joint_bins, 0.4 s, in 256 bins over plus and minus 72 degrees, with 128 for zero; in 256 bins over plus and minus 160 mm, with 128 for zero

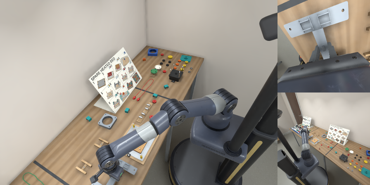R joints -58 75 22 0 82 148, 421 573 863, 1 0 -100, 100 0 1, 29. Torso joints 480. Base. Camera 110 768 1753, 39 -60 -70, -87 -49 -6

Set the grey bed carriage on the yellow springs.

134 103 165 128 116 122 0 128 128 128 128
